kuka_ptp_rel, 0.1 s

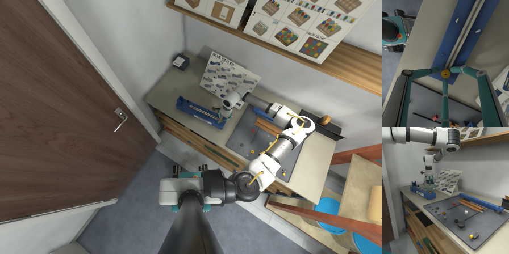R joints 88 57 -103 100 -96 75 -100, 491 -250 86, 1 -1 -100, 82 -58 1, 32, tips 0 -22 200, 19 11 199, -20 11 199. Torso joints 403. Base. Camera 45 -11 1103, 36 0 -93, -3 -100 0

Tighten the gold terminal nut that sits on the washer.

PTP_REL {A1 -0.16, A2 0.03, A3 0.18, A4 0.00, A5 0.02, A6 -0.13, A7 -10.88}
GRIP(32.1)
